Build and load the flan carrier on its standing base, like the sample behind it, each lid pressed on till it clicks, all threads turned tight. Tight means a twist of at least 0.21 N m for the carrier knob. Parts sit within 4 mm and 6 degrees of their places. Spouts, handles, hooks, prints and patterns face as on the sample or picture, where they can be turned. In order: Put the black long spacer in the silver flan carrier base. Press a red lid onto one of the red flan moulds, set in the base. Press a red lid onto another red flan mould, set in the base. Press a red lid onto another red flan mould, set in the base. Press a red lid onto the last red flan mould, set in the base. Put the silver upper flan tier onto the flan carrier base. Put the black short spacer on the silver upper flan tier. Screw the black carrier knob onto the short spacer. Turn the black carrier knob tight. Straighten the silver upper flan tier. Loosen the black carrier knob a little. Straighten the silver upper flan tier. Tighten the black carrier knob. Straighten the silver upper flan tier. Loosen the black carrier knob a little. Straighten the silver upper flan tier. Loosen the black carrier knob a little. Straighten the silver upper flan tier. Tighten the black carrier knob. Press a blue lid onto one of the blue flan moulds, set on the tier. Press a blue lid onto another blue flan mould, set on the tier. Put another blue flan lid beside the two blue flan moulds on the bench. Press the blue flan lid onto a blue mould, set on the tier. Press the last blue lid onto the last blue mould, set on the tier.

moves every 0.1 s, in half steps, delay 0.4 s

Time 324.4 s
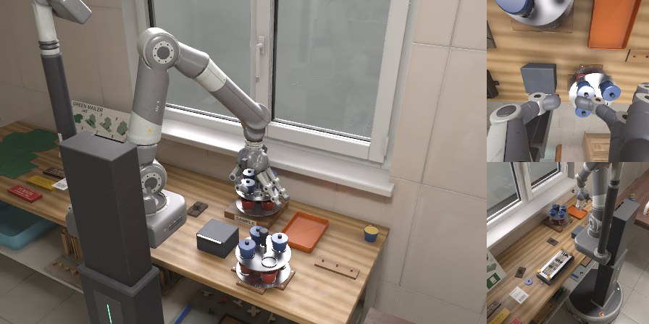C528 R504717592496599490588499452023t500476658i530622659m500522660r470624657e441583568

R447500557501462502500
R446502555501462502500
R446502555503464500500
R445500553503464500500
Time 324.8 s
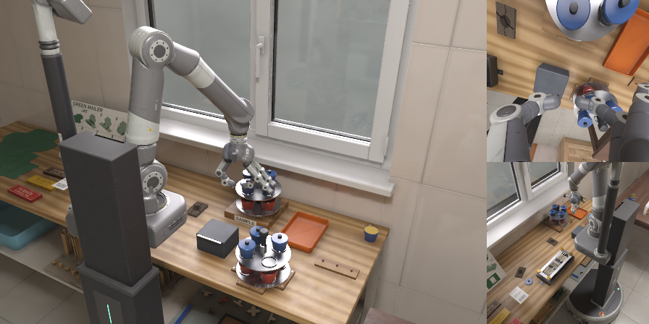C528 R493717605499600490598499479023t500476658i530622659m500522660r470624657e436582568

R441500551501462502500
R439502550501462502500
R440502547503464500500
R437502542504464502500
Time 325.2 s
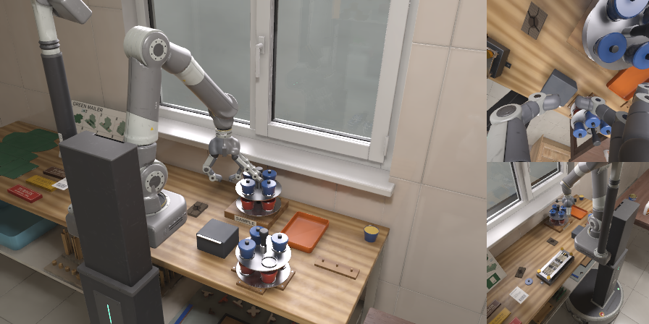C528 R481718617502600491600499508023t500476658i530622659m500522660r470624657e432582569

R433502537502464503500
R430502536501462502500
R429502535501462502500
R429500530501464502500
